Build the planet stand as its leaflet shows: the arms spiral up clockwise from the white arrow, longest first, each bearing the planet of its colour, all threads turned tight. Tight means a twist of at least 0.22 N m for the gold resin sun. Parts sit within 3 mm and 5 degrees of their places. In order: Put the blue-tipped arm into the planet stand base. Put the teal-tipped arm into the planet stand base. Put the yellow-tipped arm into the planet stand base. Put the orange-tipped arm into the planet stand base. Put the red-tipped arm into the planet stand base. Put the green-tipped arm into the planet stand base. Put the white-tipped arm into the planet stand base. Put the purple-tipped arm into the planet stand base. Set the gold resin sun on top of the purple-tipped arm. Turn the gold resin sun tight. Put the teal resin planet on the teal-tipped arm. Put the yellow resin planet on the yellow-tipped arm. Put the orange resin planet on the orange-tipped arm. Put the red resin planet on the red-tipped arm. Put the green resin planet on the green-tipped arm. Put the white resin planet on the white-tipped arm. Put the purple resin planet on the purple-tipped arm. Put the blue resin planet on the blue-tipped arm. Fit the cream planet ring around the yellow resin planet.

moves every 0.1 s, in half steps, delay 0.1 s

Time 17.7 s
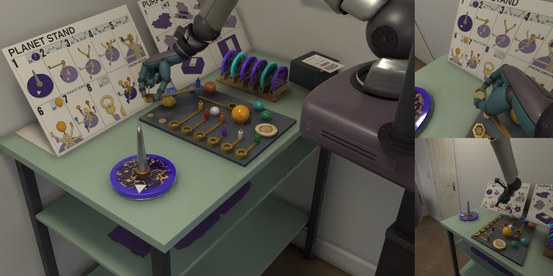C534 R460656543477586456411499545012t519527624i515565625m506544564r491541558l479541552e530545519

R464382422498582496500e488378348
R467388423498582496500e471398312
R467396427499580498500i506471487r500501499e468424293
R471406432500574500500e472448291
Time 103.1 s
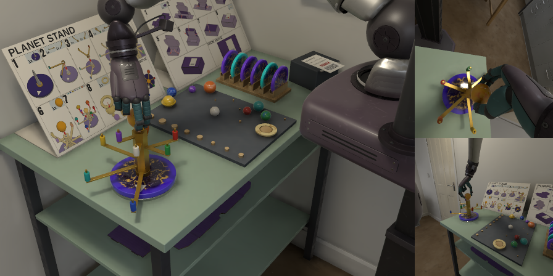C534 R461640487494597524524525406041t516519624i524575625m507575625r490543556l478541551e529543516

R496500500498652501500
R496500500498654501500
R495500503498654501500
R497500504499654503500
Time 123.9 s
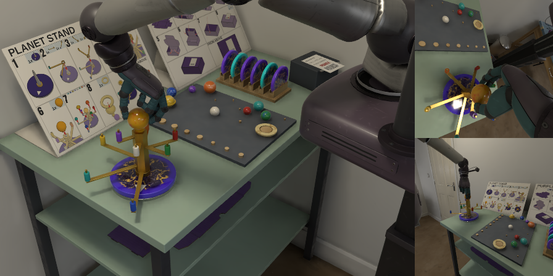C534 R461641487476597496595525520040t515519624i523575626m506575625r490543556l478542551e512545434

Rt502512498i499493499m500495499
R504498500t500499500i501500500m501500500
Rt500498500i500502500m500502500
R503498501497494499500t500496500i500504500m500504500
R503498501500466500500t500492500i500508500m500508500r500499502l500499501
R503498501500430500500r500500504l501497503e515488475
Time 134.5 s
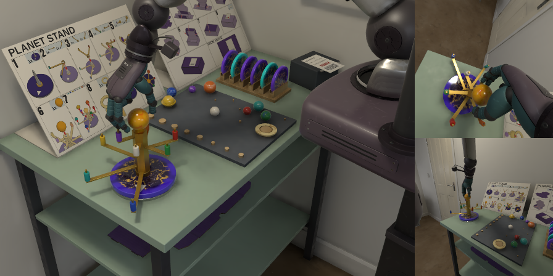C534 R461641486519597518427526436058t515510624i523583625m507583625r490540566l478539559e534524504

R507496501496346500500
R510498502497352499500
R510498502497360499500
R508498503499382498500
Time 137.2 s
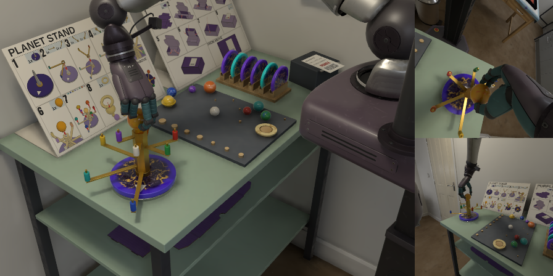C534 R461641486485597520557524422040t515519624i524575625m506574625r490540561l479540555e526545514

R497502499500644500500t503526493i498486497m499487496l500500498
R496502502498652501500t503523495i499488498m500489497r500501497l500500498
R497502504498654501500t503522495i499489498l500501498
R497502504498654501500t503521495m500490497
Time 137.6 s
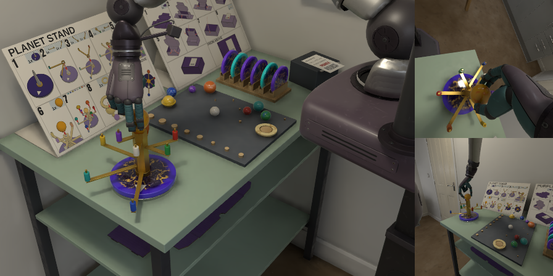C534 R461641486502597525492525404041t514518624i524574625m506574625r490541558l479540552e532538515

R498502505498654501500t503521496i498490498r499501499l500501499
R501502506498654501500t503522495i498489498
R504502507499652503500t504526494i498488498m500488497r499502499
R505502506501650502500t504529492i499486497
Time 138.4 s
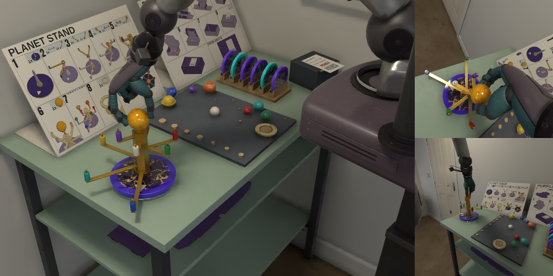C534 R460641487525597496404525515041t513519624i524574625m507575625r490543556l478542551e530516479

R509502505503644501500t505528493
R508500503503630501500
R507500501503612501500
R507500501502592499500t504527493i498486497m500487497
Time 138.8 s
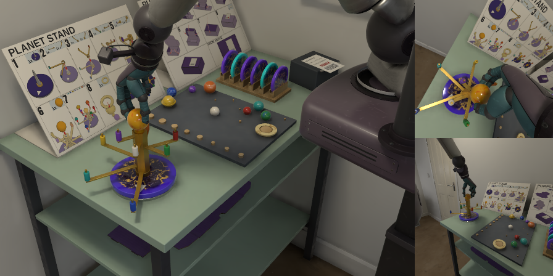C534 R461641487514597479442525578041t515519624i524575625m506574625r490543556l478542551e525520448

R506500499502578499500
R506502499502568499500t504526494m500488497
R505502497502562499500
R505502497502560499500
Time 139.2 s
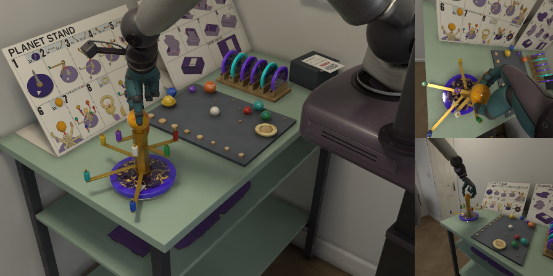C534 R461641487503597475483525595041t515518624i524575625m506574625r490543556l478542551e522527435

R505500497502558499500t504525494i498487497m500489497
R505502497501558497500
R505502497499558498500t504524495
R505502497500558500500t504525494m500488497
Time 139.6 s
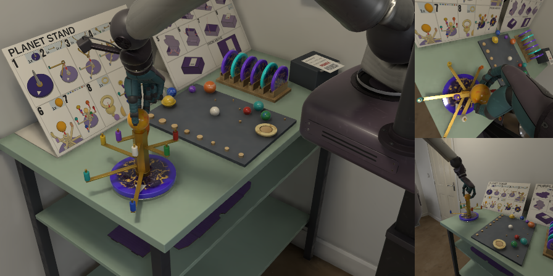C534 R461641487496597476514524596041t515518624i523575625m506574625r490543556l478542551e520532430

R505500497500558500500
R505500497500558500500
R505500497499558498500t506526494
R505502497499558498500
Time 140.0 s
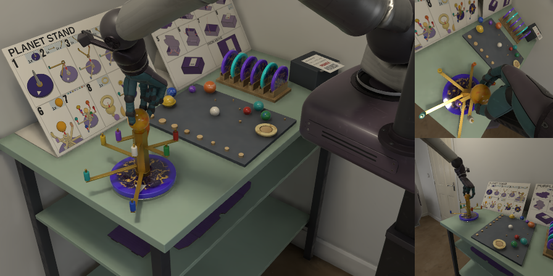C534 R461641487488597478543525587041t513518624i524574625m507575625r490543556l478542551e518537429

R505500497500556500500
R505500497500550500500t508525494
R505500497500538500500
R504500498499524498500e490518498
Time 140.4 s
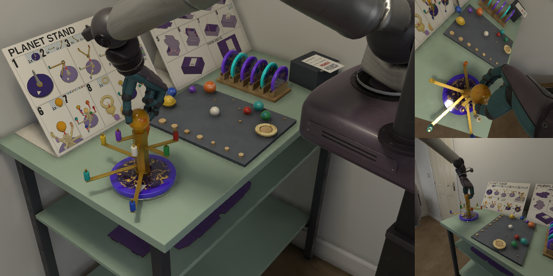C534 R461641487483597483567525570041t513518624i524574625m507575625r490543556l478542551e516540429

hold
hold
hold
R504500498500502500500t509525494
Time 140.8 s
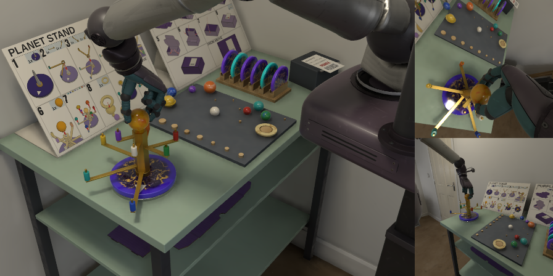C534 R461641487482597484574524563041t513518624i524574625m507575625r490543556l478542551e515542429

hold
R504500498500510500500
R504500498500526500500
R504500498500542500500
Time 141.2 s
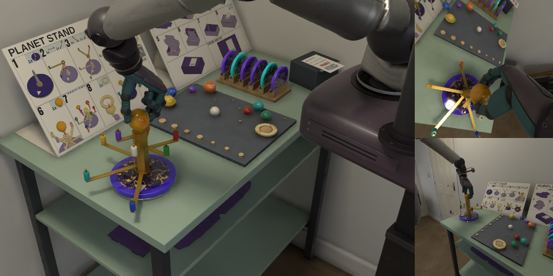C534 R461641487481597484574524563041t514518624i524574625m507575625r490543556l478542551e515542429

R504500498500554500500
R504500498500558500500
R504500498500560500500t509526494
R504500498500554500500
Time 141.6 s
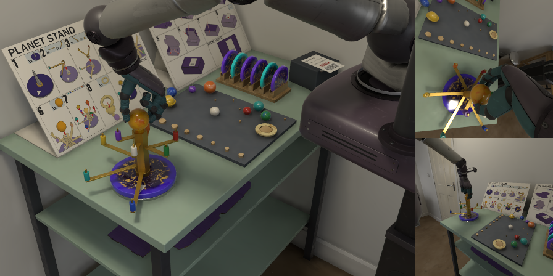C534 R461641487478597489587525543041t514518624i524574625m507575625r490543556l478542551e513544431

R504500498500542500500
R504500498499530498500t511525494
hold
hold
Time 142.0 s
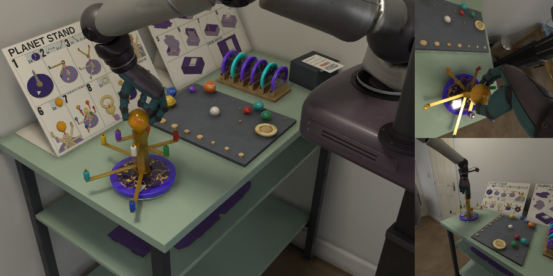C534 R461641487476597495595524521041t513518624i524574625m507575625r490543556l478542551e512546433

hold
hold
hold
Rt507527493m499488496
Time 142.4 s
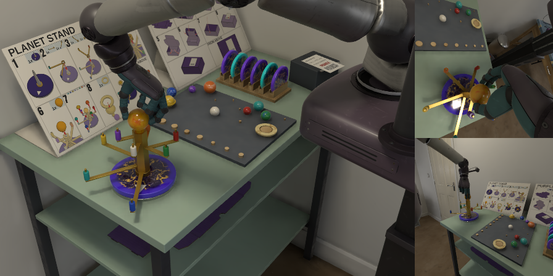C534 R462641487476597495595524518041t517518624i524575625m507574625r490543556l478542551e511546433

R502500504
Rt504515497i499492499m500493498
R503498501t500501500i500499500m500499500
R503496501t500498500i500502500m501502500
Rt500496500i500504500m500504500
R503496501503500501500t500491500i500509500m500510500r500499502l500499501
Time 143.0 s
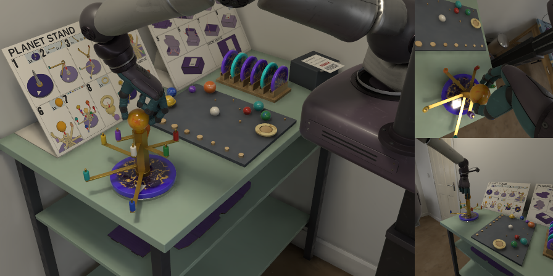C534 R462641487476597495596524517044t517516624i524576625m506575626r490543556l478542551e511546433

Rt499491500i500509500m500511500r500498504l500498504
R506488499t499495500i500505500m500506500r501497505l501497504
R512470501500500500500t499499500r500499506l501499505
R527452496500492496500t499501500i500499500
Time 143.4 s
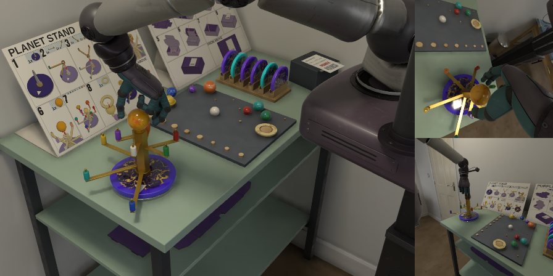C534 R462641487476597497595524518062t516508624i524585625m507586626r490541559l478540554e511546433

R551442486502474486500r500500504l500500503
R571464472505456478500m500499500
R585514461510444471500r500500502l500500502e537500426
R584560457513440472500e529528419
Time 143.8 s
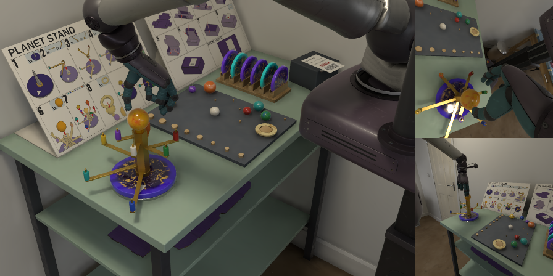C534 R468633485482598495594519528061t515509624i524584625m507585626r490540565l478539558e516540429

R575586461514446473500r500500501e523546420
R558586472511458481500
R537576484507474488500
R519564493
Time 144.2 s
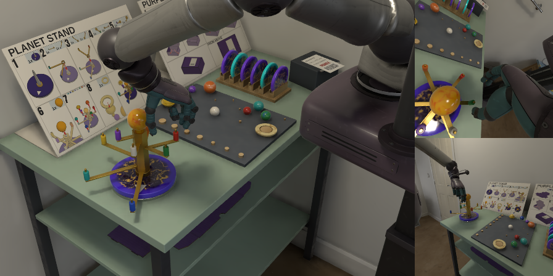C534 R480644479497600498583503555060t515509624i524584625m506584626r490540566l478539559e520545417

R506552499
R502540499500500500500
hold
hold
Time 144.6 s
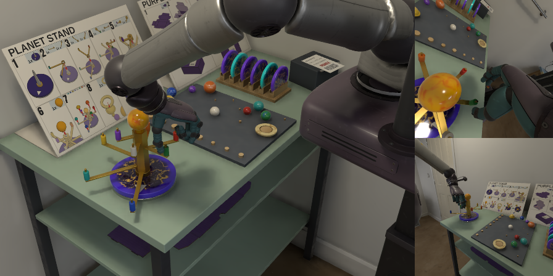C534 R482654478500600500580500560060t515509624i524584625m506584626r490540566l478539559e518551415

hold
hold
R508500503
R512498505
R512498505
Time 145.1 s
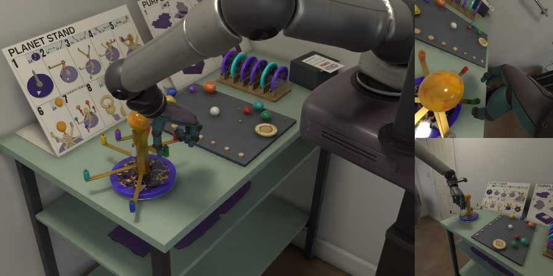C534 R482655478500600500580500560060t515509624i524584625m506584626r490540566l478539559e518551416

R509498505
R506498504
hold
R504498505
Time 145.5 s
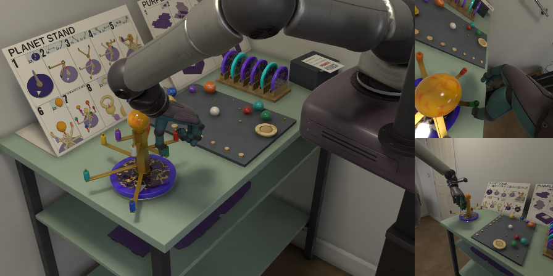C534 R483655479500600500580500560061t515509624i524584625m506584626r490540566l478539559e518551416

hold
R504498505
Rt500502500
R504500505
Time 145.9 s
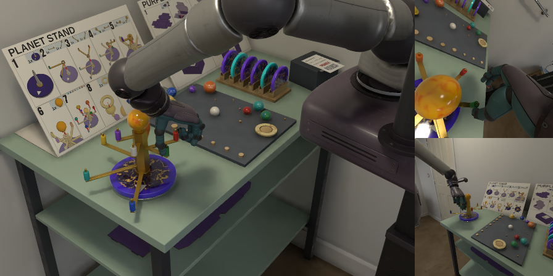C534 R483655479500600500580500560062t515508624i524584625m506584626r490540566l478539559e518551416

hold
R506500504t501503500
R506498504
R506498504
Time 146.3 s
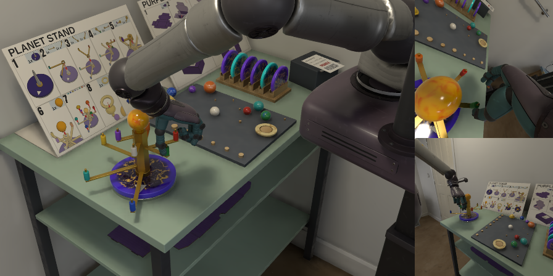C534 R483655480500600500580500560062t514507624i524584625m506584626r490540566l478539559e518551416

Rt501505501
Rt502505501
Rt502506501
Rt502507500
hold
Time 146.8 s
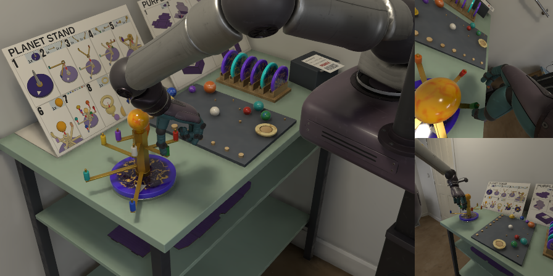C534 R484655480500600500580500560063t514507625i524584625m506584626r490540566l478539559e518550416

Rt502507500
Rt502507500
hold
Rt503508500
R504500505
hold
Rt503508499
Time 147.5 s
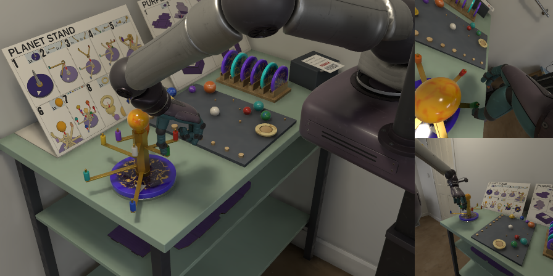C534 R484655480500600500580500560061t514508625i524584625m506584626r490540566l478539559e518550416

R506498504
hold
Rt503509500
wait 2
R504480505t501504500i500495500m500495500
R511464513500498500500t501502500
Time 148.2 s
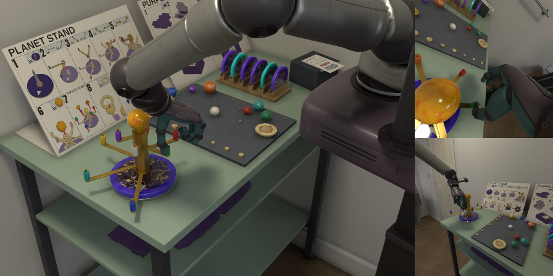C534 R484655480500600500580500560061t515508624i524584625m506584626r490540566l478539559e518550416

R533468549500488500500i500495500m500495500
R556486588500480500500t501502501i500495500m500495500
R579508626502472499500t502507501i500499500m500498500
R591524645501468502500t505513501i500497500m500496499r500500498l501500499
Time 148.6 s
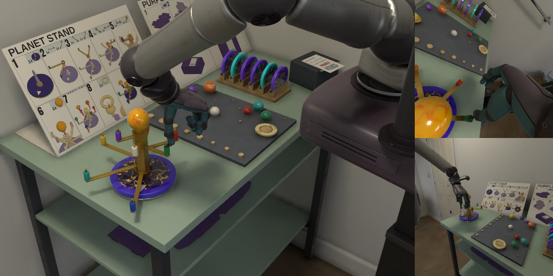C534 R489651488500600500576500565055t513507624i524578625m506577626r490540566l478539559e519546417

R595532649500466500500t502513499i500496499m500496498r500500497l501500498
R598534650500464500500t500503500i500498500m500499500r500500501l500500501
R599536652502464499500t500504499i500497500m500498500r500500502l500500501
R599538652503464501500t499500500i500501500m500501501
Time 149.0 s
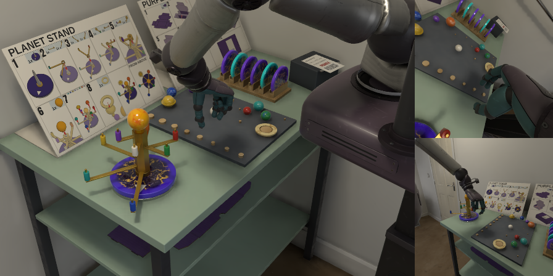C534 R503656512500600499563501578042t515518624i524575625m506575625r490540565l479539559e514545427

R600540651503464501500t500501500
R599540652503464501500
R600540651500464500500
R598538650500464500500
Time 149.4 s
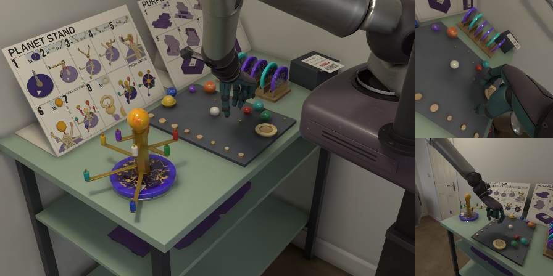C534 R518663536500600500547500588042t515518624i524575625m506575625r490540566l479539559e508545448

R593536641501466502500
R585534630503470501500
R570528608503474501500
R555522586503480501500
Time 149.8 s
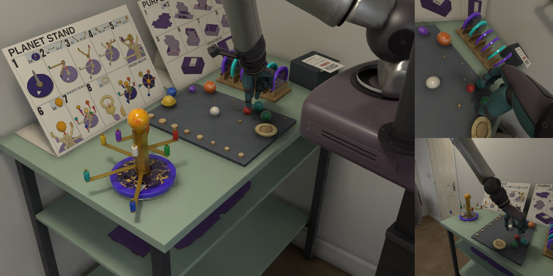C534 R532669558500600499530500595042t515518624i524575625m506575625r490540566l479539559e508546479

R538514555
R521506530501494502500
hold
hold
